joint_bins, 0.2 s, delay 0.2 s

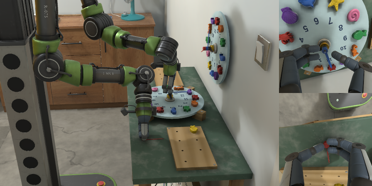R joints -11 -13 94 -43 -93 -74, 360 -253 5, 0 -7 -100, 4 100 -7, 5, tips 0 -11 130, 12 11 131, -12 11 131. L joints -38 17 73 -43 -101 -78, 495 0 83, 2 7 -100, 38 92 7, 27, tips 0 23 129, 12 -21 131, -12 -21 130. Torso joints 746. Base. Camera 277 -1315 728, 6 89 -44, 100 -7 -1

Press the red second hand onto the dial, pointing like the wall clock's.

128 128 128 128 128 128 0 128 130 127 128 127 127 128 127 128 139 111 161 127 125 109 68 128 128 128 128 128 128 128 128 128 128 128 128 128
